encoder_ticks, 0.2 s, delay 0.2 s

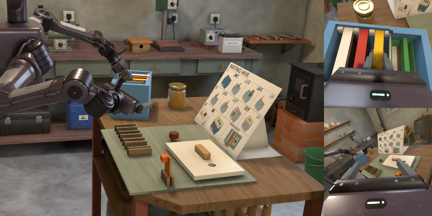R joints 116 134 -91 102 -66 59 -115, 323 -506 371, 76 63 -15, 55 -76 -34, 110. L joints 103 59 -123 73 -27 18 -91, 687 384 170, 60 -30 -74, -46 -89 0, 27. Torso joints 816. Base. Camera -218 -1780 792, 43 85 -31, 90 -43 5
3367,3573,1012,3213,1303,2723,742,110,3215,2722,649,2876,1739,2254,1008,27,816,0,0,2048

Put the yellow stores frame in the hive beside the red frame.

3367,3572,1012,3213,1303,2723,742,110,3213,2722,649,2876,1740,2254,1008,42,816,0,0,2048
